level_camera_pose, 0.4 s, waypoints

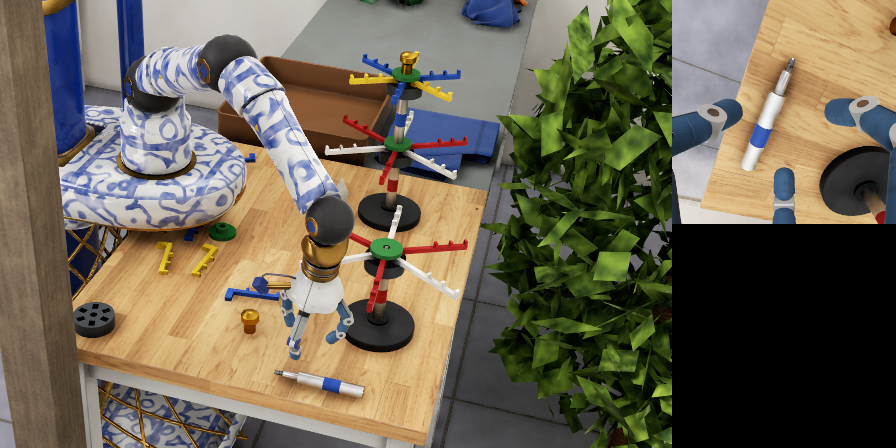R 24 1028 1222, -9 99 9, 37 -5 93, 68, tips 0 -42 144, 36 21 144, -36 21 144. Base. Camera 1132, 4 55 84, 100 -7 0
R506757555491599509537495593068t500500500i500500500m500500500 B500500500

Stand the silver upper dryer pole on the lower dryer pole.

R515765555499600500524500597068
